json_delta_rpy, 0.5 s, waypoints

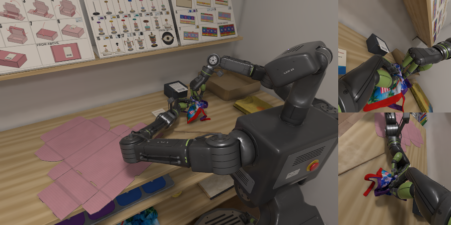R 559 -27 866, -1 -20 -98, 9 98 -20, 0, tips 15 41 125, 24 48 125, 6 51 127, -10 43 56, -22 42 51. L 554 18 853, -4 -100 -7, -100 4 0, 0, tips 15 -41 124, 24 -51 125, 6 -50 124, -10 -43 56, -22 -42 51. Base. Camera -291 546 1466, 75 -34 -57, -40 -91 2

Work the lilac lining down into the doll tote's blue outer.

{"right": {"position": {"x": -0.2, "y": -3.0, "z": -4.2}, "rotation": {"roll": 1.8, "pitch": -0.2, "yaw": 1.0}, "thumb": {"thumb_x": 7.2, "thumb_y": 44.3, "thumb_z": -27.4}, "index": {"index_x": -7.9, "index_y": -21.3, "index_z": -11.1}, "middle": {"middle_x": -2.9, "middle_y": -23.0, "middle_z": -15.2}, "ring": {"ring_x": -0.1, "ring_y": 0.3, "ring_z": -0.1}, "little": {"little_x": 0.5, "little_y": -0.2, "little_z": 0.3}}, "left": {"position": {"x": 0.1, "y": -0.1, "z": 0.0}, "thumb": {"thumb_x": 5.8, "thumb_y": -39.9, "thumb_z": -24.6}, "index": {"index_x": -6.3, "index_y": 21.6, "index_z": -11.8}, "middle": {"middle_x": -1.4, "middle_y": 17.7, "middle_z": -11.7}, "ring": {"ring_x": -0.5, "ring_y": 0.5, "ring_z": 0.5}, "little": {"little_x": 0.7, "little_y": 0.8, "little_z": 0.7}}}
